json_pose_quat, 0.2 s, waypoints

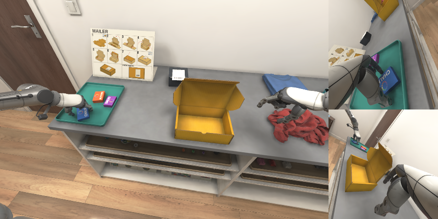R 564 -322 183, 23 20 -95, 58 76 29, 46, tips 12 8 134, 16 93 136, 7 47 80, -11 43 72. L 594 513 20, 26 17 -95, -55 83 0, 48, tips 11 -6 134, 16 -93 135, 7 -47 80, -11 -43 71. Base. Head 9 46. Camera 134 12 589, 69 10 -72, 15 -99 0
{"right": {"position": [0.564, -0.322, 0.183], "rotation": [0.077, 0.320, 0.935, 0.131], "gripper": 0.046, "thumb": [0.012, 0.008, 0.134], "index": [0.016, 0.093, 0.136], "middle": [0.007, 0.047, 0.080], "ring": [-0.011, 0.043, 0.072]}, "left": {"position": [0.594, 0.513, 0.020], "rotation": [0.150, -0.285, 0.946, 0.046], "gripper": 0.048, "thumb": [0.011, -0.006, 0.134], "index": [0.016, -0.093, 0.135], "middle": [0.007, -0.047, 0.080], "ring": [-0.011, -0.043, 0.071]}, "base": [0.000, 0.000, 0.000], "head": [0.149, 0.800]}

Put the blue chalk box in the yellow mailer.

{"right": {"position": [0.563, -0.322, 0.183], "rotation": [0.077, 0.320, 0.935, 0.132], "thumb": [0.011, 0.008, 0.134], "index": [0.016, 0.094, 0.136], "middle": [0.006, 0.047, 0.081]}, "left": {"position": [0.594, 0.513, 0.021], "rotation": [0.151, -0.285, 0.945, 0.046], "gripper": 0.047, "thumb": [0.011, -0.007, 0.134], "index": [0.016, -0.094, 0.135]}}
